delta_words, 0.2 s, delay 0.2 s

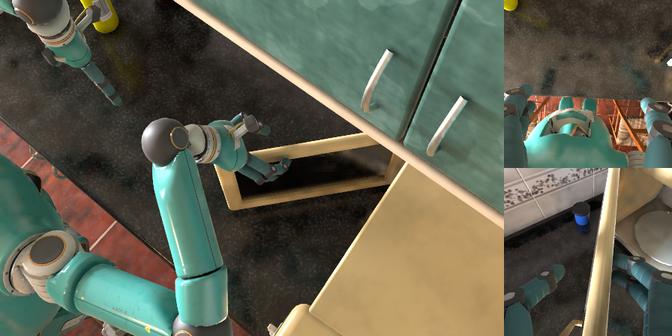R -33 993 419, 65 72 25, 36 0 -93, 56, tips 0 -37 145, 12 36 146, -12 36 147. L -371 970 560, 0 100 0, 77 0 -64, 126, tips 0 75 145, 12 -74 147, -12 -74 147. Camera 2169, -6 93 36, 100 7 0

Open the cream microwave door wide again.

R right 3 up 1 away 99 tipaway 1 cw 8 tipright 4 open 1t500500500i500499500m500500500 L right 0
